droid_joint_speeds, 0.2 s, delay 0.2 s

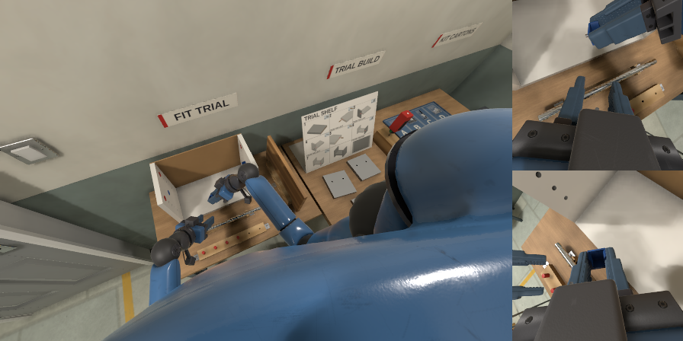R joints -14 -2 100 38 -77 -39, 449 13 125, 17 66 -73, 80 -52 -29, 24. L joints -14 -27 124 24 -61 -23, 366 64 139, 47 -48 -74, -57 -81 16, 36. Torso joints 801. Base. Camera 91 -27 891, 46 -20 -87, -40 -92 0

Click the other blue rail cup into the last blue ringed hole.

[-0.09, 0.35, -0.54, 0.55, 0.21, -0.74, 1.00, -0.36, -0.17, 0.04, -0.71, -0.03, 1.03, 0.62, 0.000, 0.000, 0.000, 0.00]
